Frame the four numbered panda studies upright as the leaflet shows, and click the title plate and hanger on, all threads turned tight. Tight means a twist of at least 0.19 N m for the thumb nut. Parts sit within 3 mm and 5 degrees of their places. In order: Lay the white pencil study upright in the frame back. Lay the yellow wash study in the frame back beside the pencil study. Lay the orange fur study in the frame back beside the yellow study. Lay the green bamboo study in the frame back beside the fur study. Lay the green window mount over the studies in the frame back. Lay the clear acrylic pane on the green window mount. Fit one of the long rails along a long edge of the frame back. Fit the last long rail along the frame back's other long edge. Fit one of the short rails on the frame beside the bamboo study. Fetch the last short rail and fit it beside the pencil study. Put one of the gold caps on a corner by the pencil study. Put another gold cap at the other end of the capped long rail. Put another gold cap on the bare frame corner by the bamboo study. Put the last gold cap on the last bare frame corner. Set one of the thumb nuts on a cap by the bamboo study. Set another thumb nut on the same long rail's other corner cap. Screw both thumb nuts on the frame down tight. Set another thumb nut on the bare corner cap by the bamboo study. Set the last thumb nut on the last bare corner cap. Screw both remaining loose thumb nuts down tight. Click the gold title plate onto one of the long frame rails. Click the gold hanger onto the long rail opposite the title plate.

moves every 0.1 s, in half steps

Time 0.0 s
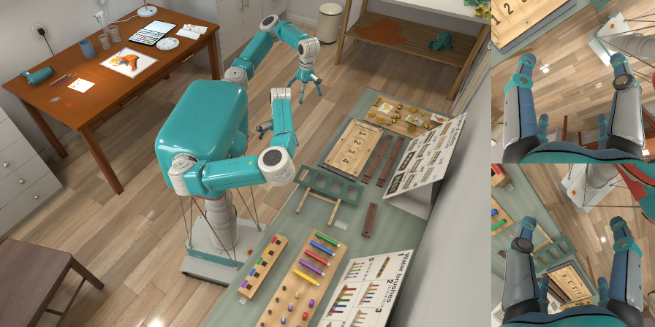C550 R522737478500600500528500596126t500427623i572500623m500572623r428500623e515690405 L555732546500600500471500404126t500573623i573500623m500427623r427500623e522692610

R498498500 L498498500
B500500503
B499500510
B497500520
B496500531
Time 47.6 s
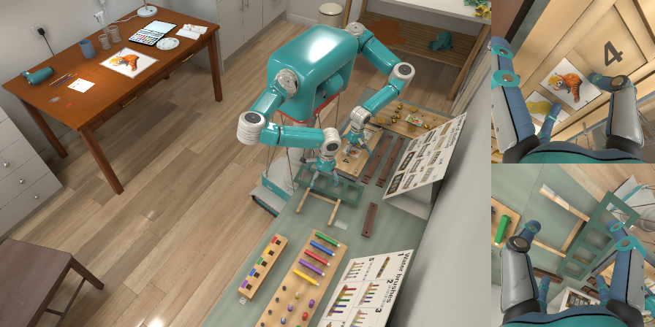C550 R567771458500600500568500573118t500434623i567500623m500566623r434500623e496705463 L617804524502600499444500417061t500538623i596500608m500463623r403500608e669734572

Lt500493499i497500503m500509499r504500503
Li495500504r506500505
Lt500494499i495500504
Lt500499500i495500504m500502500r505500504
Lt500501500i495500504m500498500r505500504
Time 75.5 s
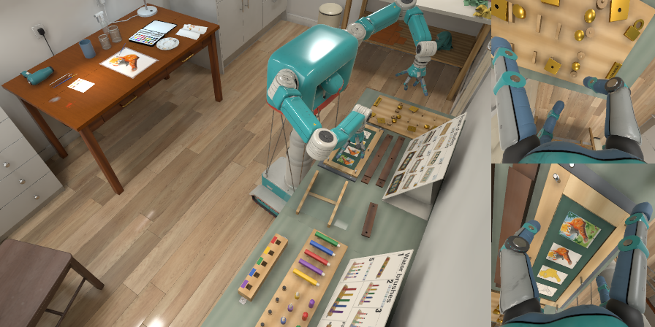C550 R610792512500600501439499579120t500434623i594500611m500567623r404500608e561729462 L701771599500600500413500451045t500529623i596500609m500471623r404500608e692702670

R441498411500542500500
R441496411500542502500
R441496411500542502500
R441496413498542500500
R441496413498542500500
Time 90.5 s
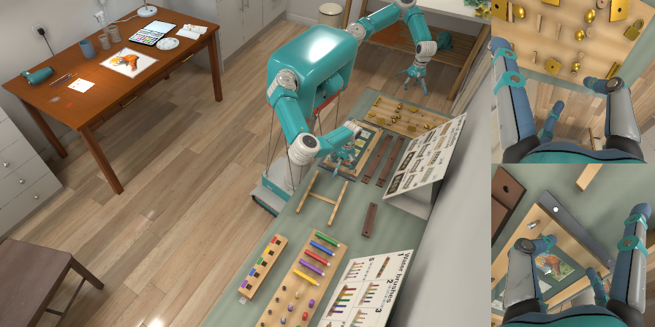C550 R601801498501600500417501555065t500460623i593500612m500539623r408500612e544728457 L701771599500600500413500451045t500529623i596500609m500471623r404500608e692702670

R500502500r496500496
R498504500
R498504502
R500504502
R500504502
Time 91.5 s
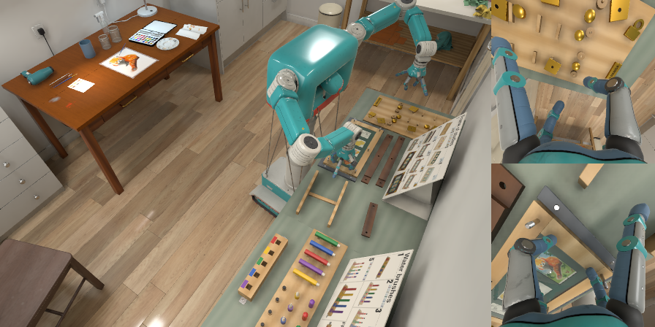C550 R601803499501600500417501555066t500460623i592500612m500539623r408500612e545730457 L701771599500600500413500451045t500529623i596500609m500471623r404500608e692702670

R500494504
R500490502
R504486506
R516482518
R532480534
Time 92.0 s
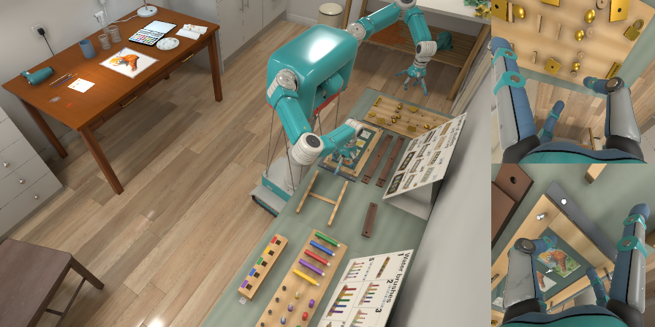C550 R603801501501600500417501555066t500460623i592500612m500539623r408500612e548729458 L701771599500600500413500451045t500529623i596500609m500471623r404500608e692702670

R547480552
R557478565
R563476569
R563478569
R561478567
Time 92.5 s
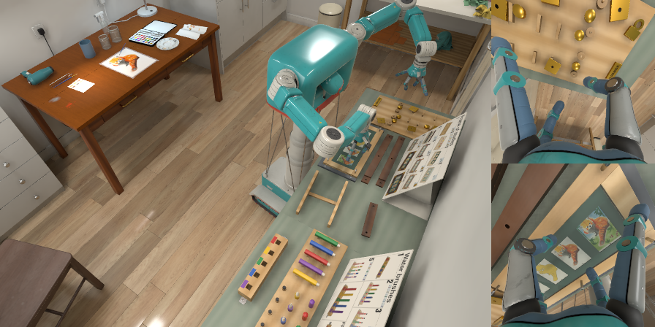C550 R620795520500600500417500555066t500460623i592500612m500539623r408500612e568730466 L701771599500600500413500451045t500529623i596500609m500471623r404500608e692702670

R553480561e566494545
R538486544e546494534
R522490528e526496520
R508494512
hold
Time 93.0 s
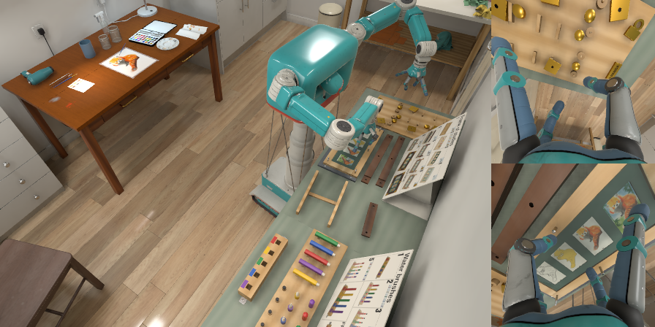C550 R628793528500600500417500556066t500460623i592500612m500539623r408500612e580729475 L701771599500600500413500451045t500529623i596500609m500471623r404500608e692702670

hold
hold
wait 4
R488500488
R472504472
R454510452
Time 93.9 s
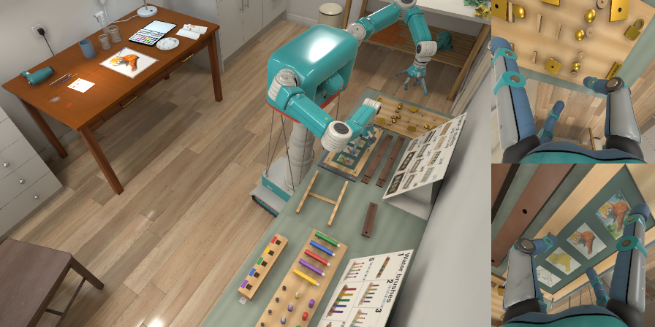C550 R624794524501600500417501555066t500460623i592500612m500539623r408500612e576729472 L701771599500600500413500451045t500529623i596500609m500471623r404500608e692702670

R441516437
R433518429
R431516429
R433516431
R437516435
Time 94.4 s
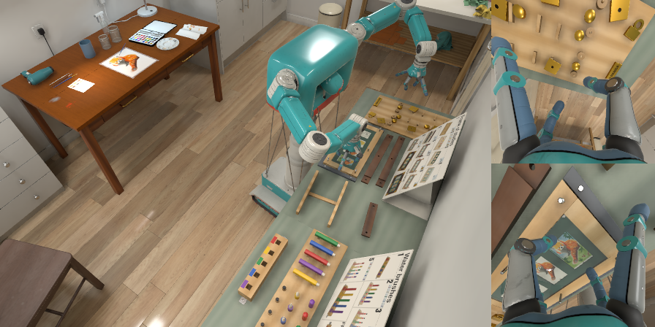C550 R606799504501600500417501556066t500460623i592500612m500539623r408500612e554729460 L701771599500600500413500451045t500529623i596500609m500471623r404500608e692702670

R452516452
R470516470
R486514488
R496510496
R500506500
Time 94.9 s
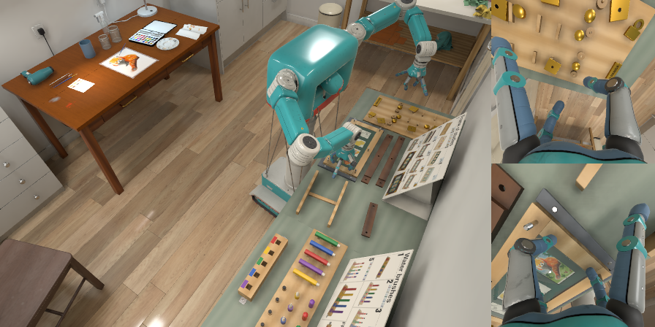C550 R600803498501600500417501555066t500460623i592500612m500539623r408500612e544729457 L701771599500600500413500451045t500529623i596500609m500471623r404500608e692702670

R500504502
hold
R500500502502500500500
Rm500501501
R500500500500500500500
hold
Rm500501501
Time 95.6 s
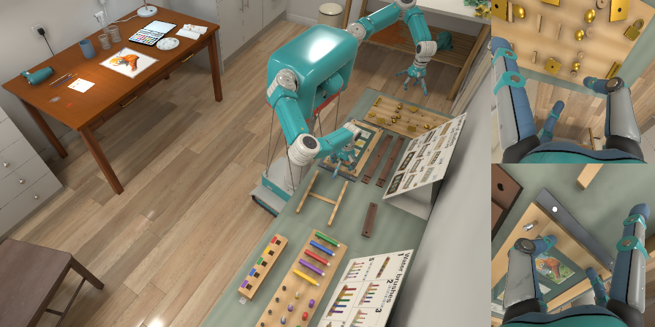C550 R601803499500600501417500555065t500460623i592500612m500539623r408500612e544730457 L701771599500600500413500451045t500529623i596500609m500471623r404500608e692702670

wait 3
R500500502
hold
R500498504
R502498504
R502498504m500502501
R502498506
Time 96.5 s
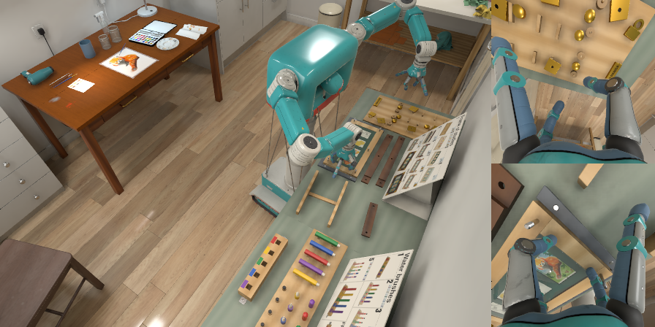C550 R601803499500600501417500555066t500460623i592500612m500540623r408500612e545730457 L701771599500600500413500451045t500529623i596500609m500471623r404500608e692702670

R502500506
R502500506
R502500504m500501500
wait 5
Rm500499500
hold
R500498502t500499500m500501500
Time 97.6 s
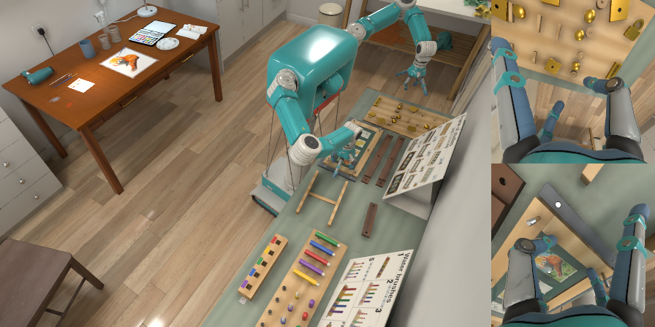C550 R601803500500600501417500555067t500460623i592500612m500540623r408500612e546730457 L701771599500600500413500451045t500529623i596500609m500471623r404500608e692702670

R500490502
R500478500
R500462500t500499500
R498450502
R500454502
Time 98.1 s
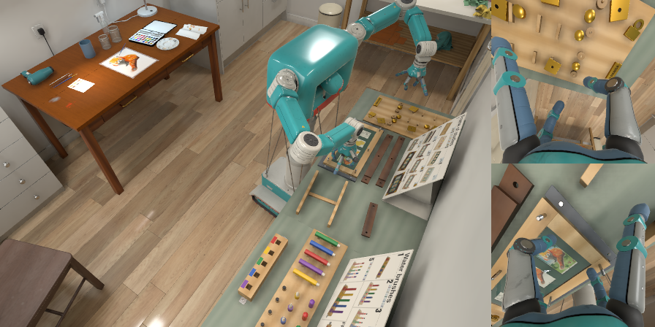C550 R602798500501600500417500555068t500459623i592500612m500541623r408500612e545726457 L701771599500600500413500451045t500529623i596500609m500471623r404500608e692702670

R500468500
R498482500
hold
hold
hold
Rt500499500m500501500r497500498
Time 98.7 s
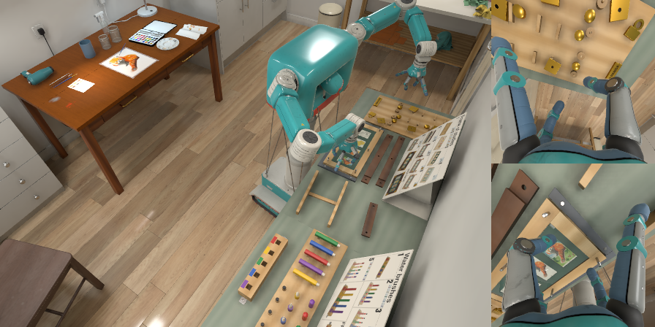C550 R601792500500600500417500555069t500459623i592500612m500541623r408500612e545723456 L701771599500600500413500451045t500529623i596500609m500471623r404500608e692702670

Rt500492502i498500501m500508502r502500502
Rt500480502i490500506m500519502r511500507
Rt500476501i484500509m500527500r518500511
Rt500480499i486500507m500523498r517500509
Rt500487498i492500503
